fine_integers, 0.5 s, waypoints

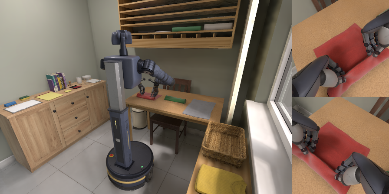R 517 -55 80, -50 26 -83, 87 10 -49, 0, tips 16 35 126, 23 50 126, 3 51 126, -13 47 121, -28 49 109. L 529 81 80, -53 -16 -83, -84 25 49, 5, tips 16 -36 126, 21 -56 127, 4 -55 126, -13 -48 122, -28 -49 109. Base. Camera -1065 -738 788, 83 40 -39, 42 -91 -3
51746,-5515,8049,-17827,-18424,2253,16,1588,3531,12587,2283,5037,12573,316,5057,12602,-1272,4672,12138,-2792,4910,10901,52878,8066,8032,16268,-20007,-2937,458,1593,-3551,12650,2121,-5553,12698,351,-5464,12625,-1284,-4762,12213,-2762,-4901,10876,0,0,0

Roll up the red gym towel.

51766,-5572,7967,-17854,-18456,2247,0,1630,5333,12009,2058,4038,12200,377,4643,12408,-1270,4656,12130,-2788,4906,10901,52989,8106,7913,16294,-20018,-2933,0,1644,-5553,12033,2017,-4374,12349,407,-4826,12350,-1278,-4731,12200,-2796,-4982,10871,-6,0,-3
